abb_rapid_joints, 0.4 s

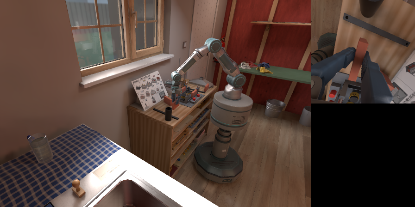R joints -95 37 100 0 43 133, -18 566 101, 0 1 -100, 62 79 1, 21. Torso joints 170. Base. Camera -1338 847 822, 87 -7 -48, -8 -100 1
MoveAbsJ [-94.9,37.0,99.5,0.0,42.8,133.0], vmax, fine, tool0;
g_MoveTo 21.2;
Set_torso [169.6];
Set_base [0.0,0.0,0.0];

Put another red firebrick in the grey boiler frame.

MoveAbsJ [-93.1,28.8,100.9,0.0,49.6,131.3], vmax, fine, tool0;
g_MoveTo 0.0;
Set_base [-0.1,0.1,0.0];
